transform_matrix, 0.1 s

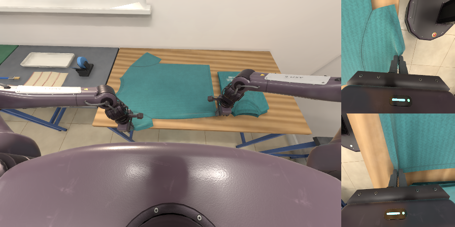R 439 -273 32, 0 0 -100, 100 0 0, 4. L 328 240 31, 0 0 -100, -100 -1 0, 4. Base. Camera 118 2 666, 44 2 -90, 4 -100 0
right matrix: 0.001 1.000 -0.003 0.439 1.000 -0.001 0.003 -0.273 0.003 -0.003 -1.000 0.032; gripper: 0.004
left matrix: 0.005 -1.000 -0.003 0.328 -1.000 -0.005 -0.003 0.240 0.003 0.003 -1.000 0.031; gripper: 0.004
base: 0.000 0.000 0.000

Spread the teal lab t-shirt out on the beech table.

right matrix: 0.001 1.000 -0.004 0.425 1.000 -0.001 0.002 -0.272 0.002 -0.004 -1.000 0.033; gripper: 0.000
left matrix: 0.005 -1.000 -0.005 0.314 -1.000 -0.005 -0.003 0.241 0.003 0.005 -1.000 0.033; gripper: 0.000
